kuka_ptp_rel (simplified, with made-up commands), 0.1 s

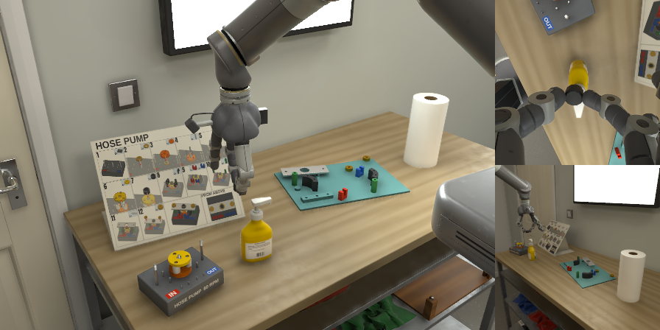R joints -77 46 -52 99 23 67 1, 493 357 1048, 0 -1 -100, 99 -16 0, 19, tips 0 -27 175, 30 95 177, 0 15 177, -30 97 176. Torso joints 876. Base. Camera -308 716 1535, 80 -38 -46, -44 -90 -1

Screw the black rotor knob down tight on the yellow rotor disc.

PTP_REL {A1 -0.74, A2 1.61, A3 0.29, A4 -2.72, A5 0.26, A6 1.37, A7 1.97}
GRIP(3.8)
